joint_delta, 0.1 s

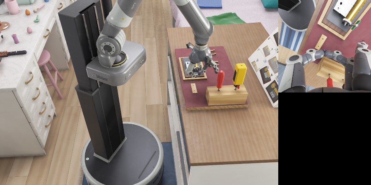R joints -20 24 14 125 -21 38 -26, 422 234 116, 0 0 -100, 52 86 0, 1, tips 0 -14 158, 30 108 170, 0 10 160, -30 103 172. Torso joints 832. Base. Camera 776 -868 1066, -41 61 -68, 86 51 -6

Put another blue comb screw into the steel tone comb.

R465514529473472522465499t500504499i500504497m500495498r500500500
